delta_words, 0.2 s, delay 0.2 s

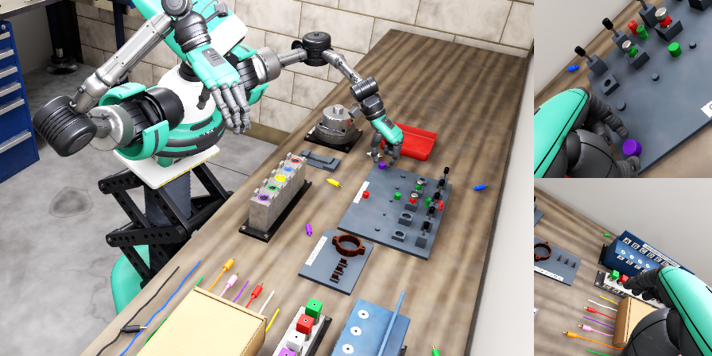R -53 505 933, 0 100 0, 78 0 -62, 96, tips 15 -12 123, 21 106 124, 4 106 125, -13 107 122, -28 104 102. L 399 830 1305, -1 100 0, -85 -1 52, 13, tips 15 -27 124, 15 -66 126, 6 -43 74, -10 -41 66, -21 -40 59. Base. Camera 1744, 4 57 82, 100 -7 0

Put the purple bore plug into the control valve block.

R right 0t500500500 L down 5 tipaway 0 close 10t500494500i501509500m500500500r500500499l500500500 B500500500
